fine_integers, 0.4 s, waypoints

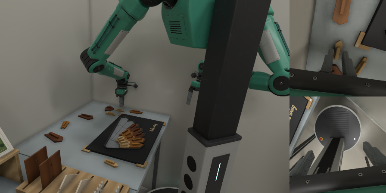R 177 -132 179, -3 15 -99, 12 -98 -16, 110. L 536 206 51, 0 1 -100, -84 55 1, 19. Base. Camera -624 543 561, 86 -38 -34, -38 -92 7
17710,-13201,17889,-29799,-1751,253,11000,53639,20620,5127,-14962,27604,125,1908,0,0,0

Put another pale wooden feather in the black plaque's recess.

17695,-13205,17894,-29794,-1750,247,11000,53050,20342,2532,-14642,27751,139,1908,0,-4,-3
